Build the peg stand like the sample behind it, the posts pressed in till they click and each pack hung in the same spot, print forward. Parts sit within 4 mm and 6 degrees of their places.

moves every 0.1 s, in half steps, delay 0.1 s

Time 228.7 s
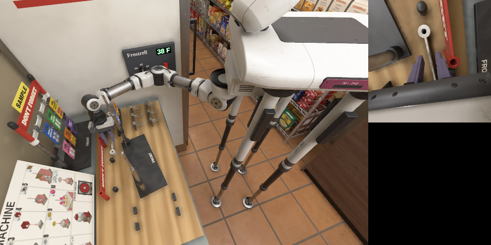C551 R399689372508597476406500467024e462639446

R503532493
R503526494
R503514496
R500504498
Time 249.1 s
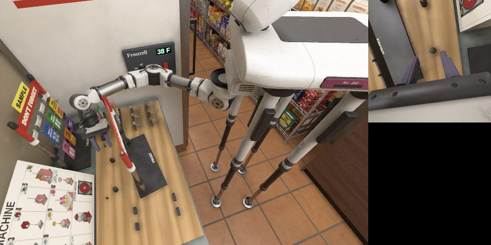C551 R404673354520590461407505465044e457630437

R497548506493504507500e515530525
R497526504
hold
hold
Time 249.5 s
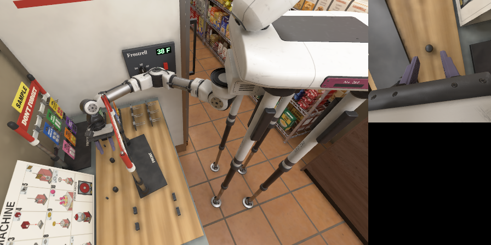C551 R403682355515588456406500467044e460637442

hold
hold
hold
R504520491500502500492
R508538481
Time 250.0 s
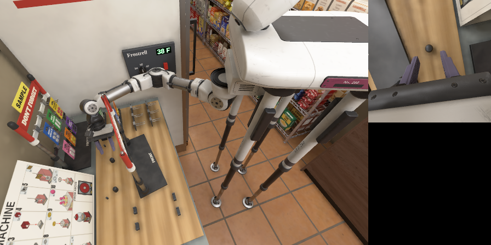C551 R403682355515589456406500467044e460638442

R509544477
R506540479
R505534483e499514494
R505526487e499508496
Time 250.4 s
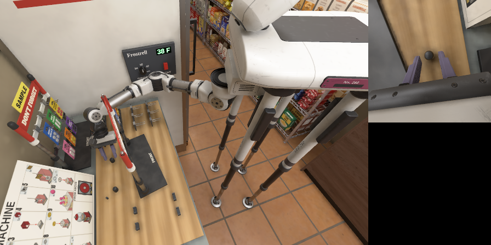C551 R405691350515589456405500468036e460643440

R503516493e498502498
Re498502498
hold
R500500500500500500464
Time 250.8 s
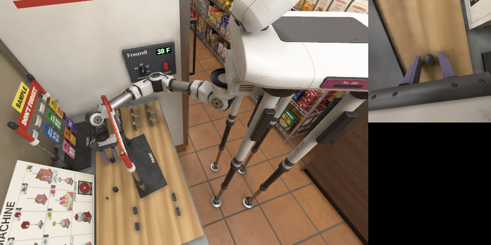C551 R405694349515589456405500468036e459643440

hold
hold
hold
hold
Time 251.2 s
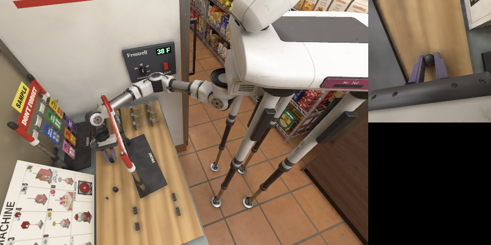C551 R405694349515589456405500468020e459644440

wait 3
R499474504
R497448506
R491424502496504497500e498464502
R486408497493508493500e495460495
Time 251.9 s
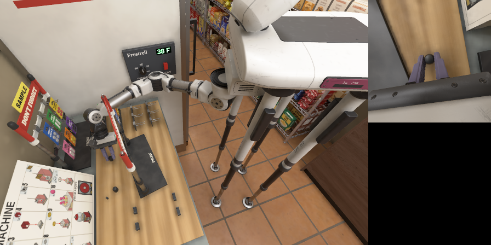C551 R405686350515588456405500468020e459639440

R479396492488514487500e491464486
R474392485485518485500e489464482
R476390485487520485500
R482388490490520488500
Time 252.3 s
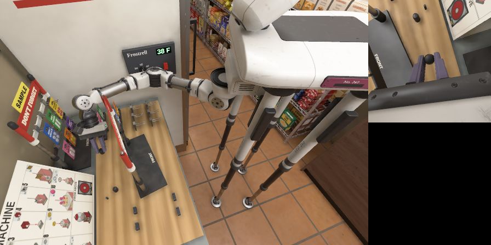C551 R401667348517584448403505477020e458633438

R490386498493518493500e498448491
R497388504498514498500e506438499
R508390512505512505500e513430507
R517396518510510510500e517426509
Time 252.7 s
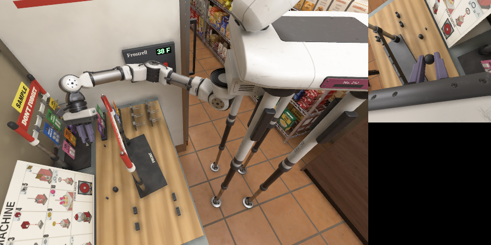C551 R399640348514580442401510490020e458618436

R530400526518506514500e528422516
R538404534521504516500e531420516
R541408543521502518500e537424519
R543412549518502514500e540432522
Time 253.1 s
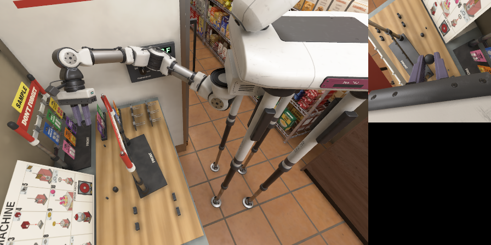C551 R404621353503587451400501496020e463605439

R546418556513504509500e543446529
R545426562506506503500e542462535
R539446563497506495500e539484542
R532468557490504490500e528502542
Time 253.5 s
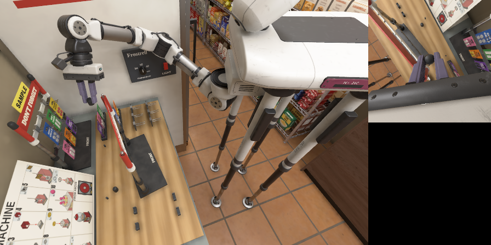C551 R414603364495591460400494499020e472594445

R521498539490504490500
R512518521
R505518507498500498500
hold
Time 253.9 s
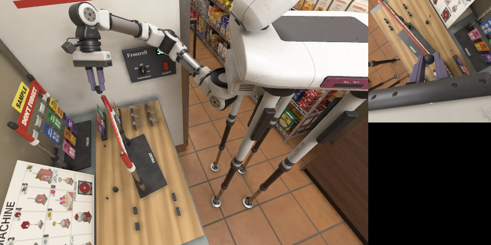C551 R419602374498589455400499502020e476596453

hold
hold
R500502500
R500506502498500500500
R500510502
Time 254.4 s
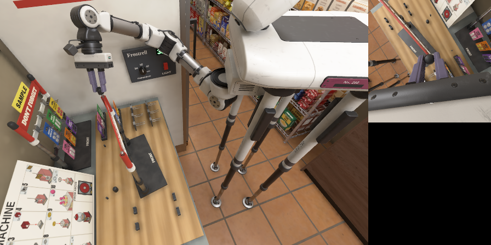C551 R419602374499589454400499501020e476596453

R500512500
R500512500
R500512500
R500512500
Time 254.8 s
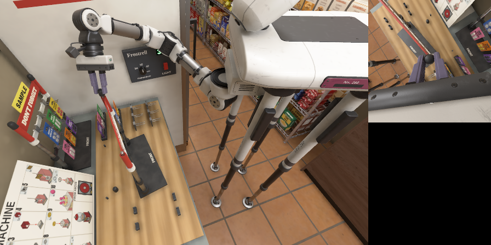C551 R419605374499589454400500501020e476599455

R498512500
R498510500
R500506500
hold
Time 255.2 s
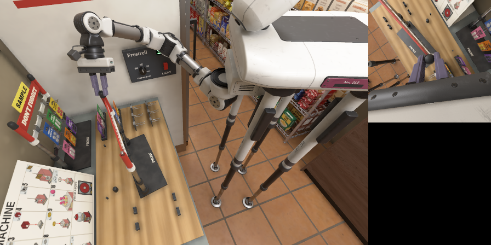C551 R419607374499589454400500501020e476600455

hold
hold
R500500500500500500514
hold
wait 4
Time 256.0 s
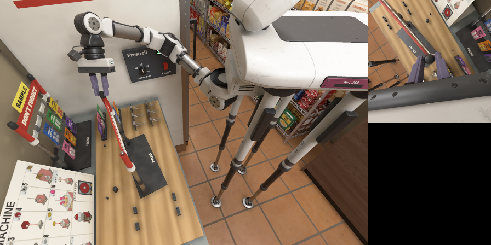C551 R419607374499589454400500502031e476600455

hold
hold
R499480506
R499456514e508474491
R501434516e509460483
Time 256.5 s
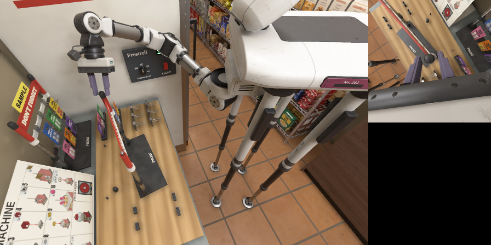C551 R419604375499589454400500501034e477598455

R501422515e505458476
R500430508e501464474
R502450502
R500474500
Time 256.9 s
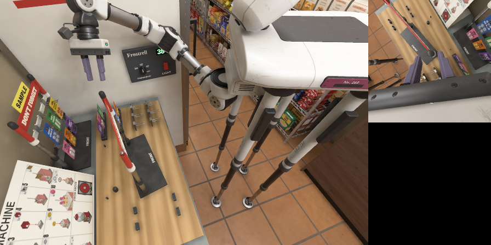C551 R419590377499589454400500502034e477590449

R500490500
hold
hold
hold
B496503500
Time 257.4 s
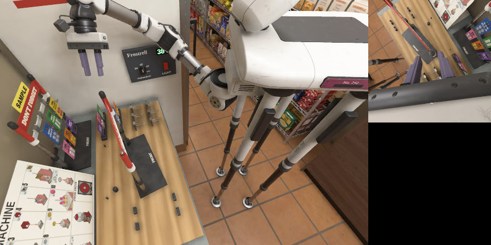C551 R419587377499589454400500501034e477589449

B490509500
B482516500
B475523500
B469528500
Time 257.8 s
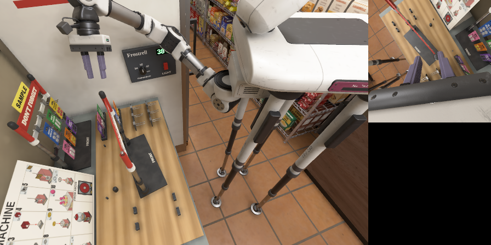C551 R426588371499589454400500502034e484589442

B464533500
B460536499
B457539499
B455540500
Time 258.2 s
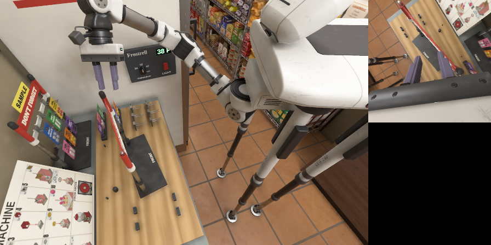C551 R439588357499589454400500502034e495589431

B454541500
B455541500
B457539500
B460536500
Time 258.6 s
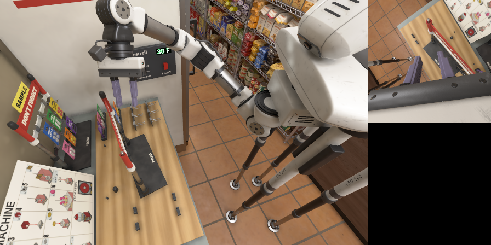C551 R460587336499589454400500502034e518589408

B464532499
B469528499
B475523500
B481517500
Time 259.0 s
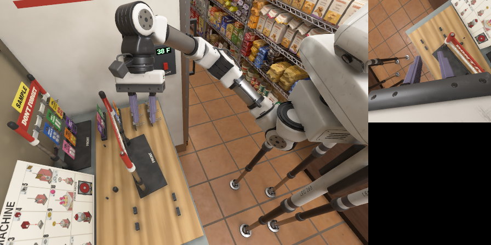C551 R472587324499589454400500502034e529589397

B489510500
hold
hold
hold
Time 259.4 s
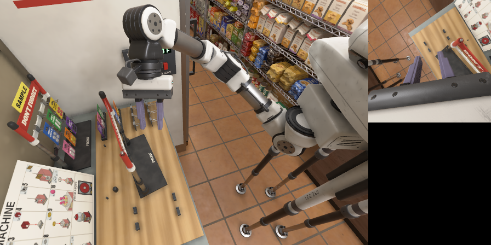C551 R476587320499589454400500502034e534589392

hold
hold
hold
hold
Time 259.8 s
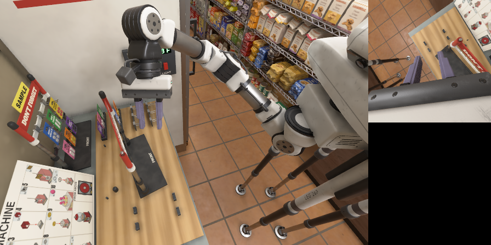C551 R475587320499589454400500502034e533589392

R491498504500508502510
R482496511500516502500
R472494519499526504500
R465492524499532504500e505496505
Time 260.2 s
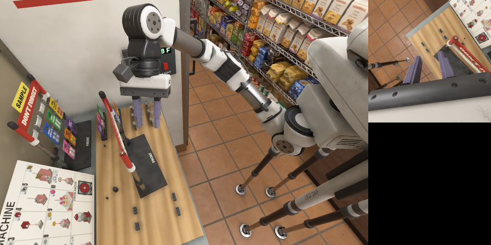C551 R473587322494589454400499510042e534589392

R461490525501536506500e501502504
R459490525501538506500e506498503
R461492525501538506500e507494503
R461492523499538506500e500502502
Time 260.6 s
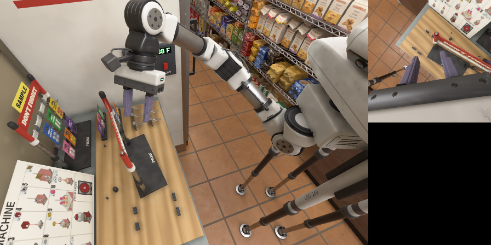C551 R463585328476588459408494539044e536588393

R460494517499536506500e493506497
R460498509499536504500e485510491
R464500497501538504500e488502488
R466502487501538506500e487502485
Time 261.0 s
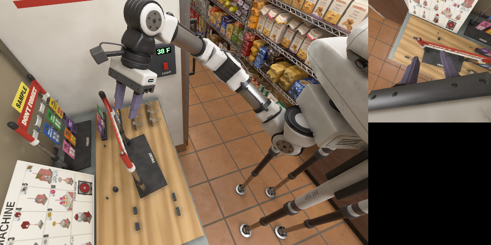C551 R456584330465587465421492560044e534589393

R466504477501538506500e480502476
R466508465499536504500e473508468
R468512453501536504500e469506459
R470516445501538504500e470500454
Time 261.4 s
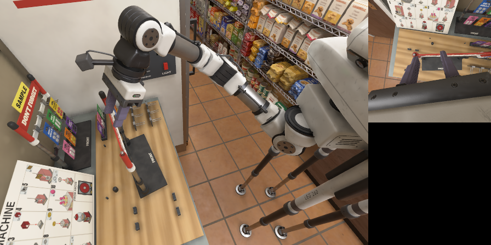C551 R449585324453585477441489580044e530590387

R472518434501538504500e465502440
R472520421499538504500e465500428
R472524413499538504500
R474524412501536506500
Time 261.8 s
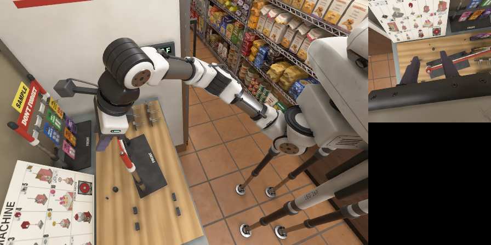C551 R442589309446584492466488593044e522590375

R477528416501536506500
R478532422499538504500
R476540434499538504500e486500416
R478548445499536506500
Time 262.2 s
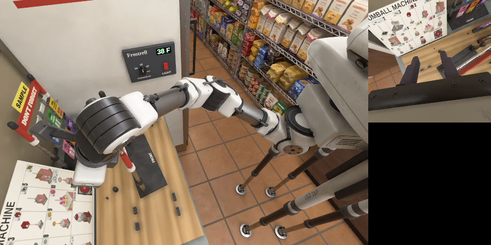C551 R437596292443582507494487599044e517589355

R479554459499536506500
R481562470499536506500
R481568482501536506500
R481574492501538506500
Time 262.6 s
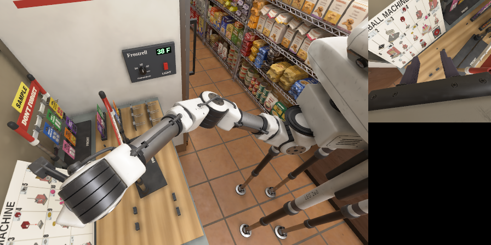C551 R432608283444580522521488597044e514592341

R483582505501538506500e488534469
R483590515501536506500e489538486
R485594528500536508500e487536495
R485598534498536508500e486538499
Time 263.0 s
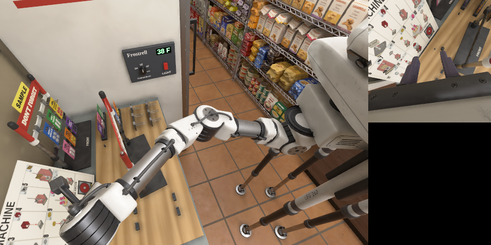C551 R428629286449576540551489585044e511602334

R485600536498536508500e484548497
R487600536501536506500e486552489
R487602536501536506500e488556488
R487600536500536508500e489556482
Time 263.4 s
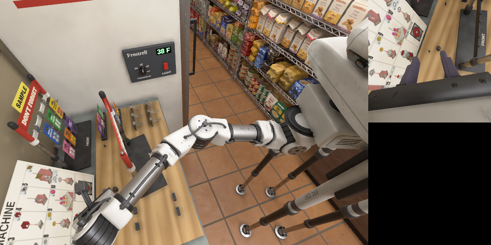C551 R425650294458574553573493568044e508613332

R487602536500538508500e494560477
R487600536500536508500e494562468
R487598534501534506500e500562459
R488590530501532506500
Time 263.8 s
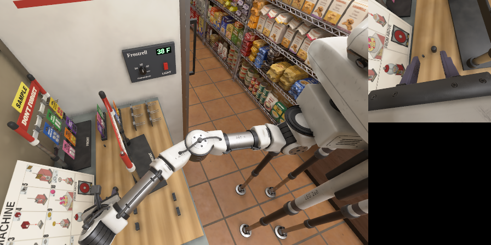C551 R423670301468572562587497549044e507623328

R492570523499526506500
R495550517499518504500
R496526509500510502500
hold
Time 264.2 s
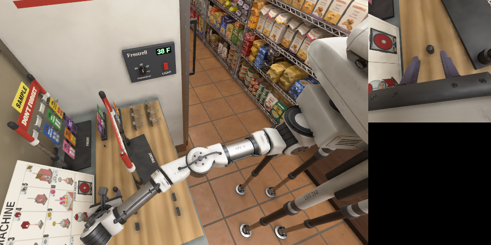C551 R421684305477571567594499533044e508634318

hold
hold
R497516516500500500492
R492530529
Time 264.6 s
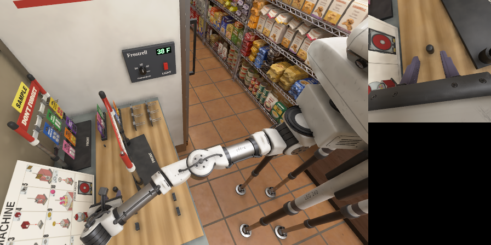C551 R421684306477571567595500532044e509635316

R489536535
R488532530
R491528525
R494520519
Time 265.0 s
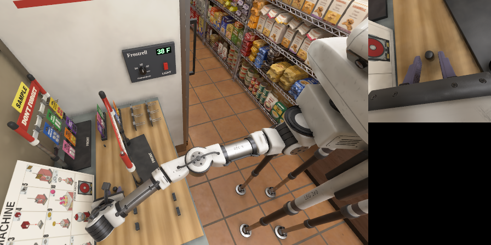C551 R419692313478571567595500532036e508638321

R496510511
R499504504
hold
R500500500500500500464
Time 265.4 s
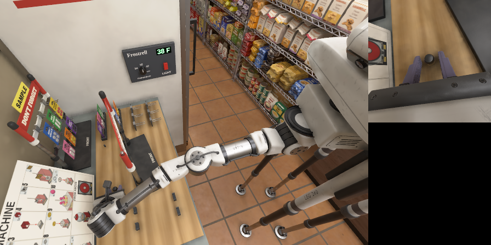C551 R418694315477571567595500532036e508640322

hold
hold
hold
hold
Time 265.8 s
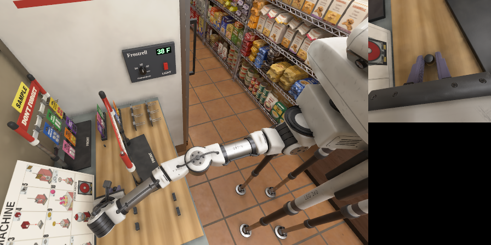C551 R418694315477571567595500532020e508640322

hold
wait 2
R501478496
R503452493500498500500
R502428488502494498500
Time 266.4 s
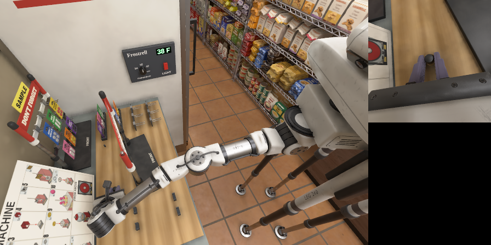C551 R418691314477571567595500532019e507637324

R500416488507490495500
R498412487512482490500e501450494
R498412489515476487500e500448498
R496410491517474485500e507450497
